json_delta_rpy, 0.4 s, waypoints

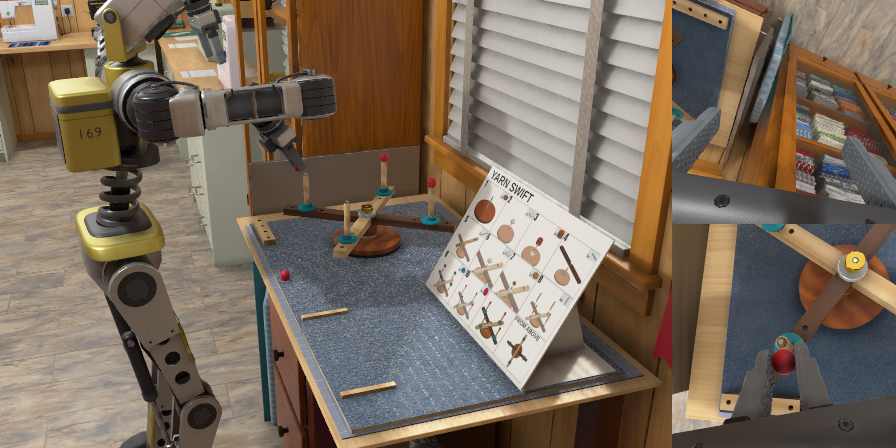R 417 5 212, 51 5 -86, 10 -100 0, 20. L 324 340 437, 26 0 -97, 0 100 0, 110. Base. Camera -227 -1614 778, 38 84 -39, 90 -43 -2

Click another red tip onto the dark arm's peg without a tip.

{"right": {"position": {"x": 18.9, "y": 4.1, "z": -8.2}, "grip": 0.00}, "left": {"position": {"x": 0.6, "y": -0.1, "z": -0.4}, "rotation": {"roll": 0.3, "pitch": 0.2, "yaw": 0.1}}, "base": {"forward": 0.4, "left": 0.0, "turn_left": 0.0}}
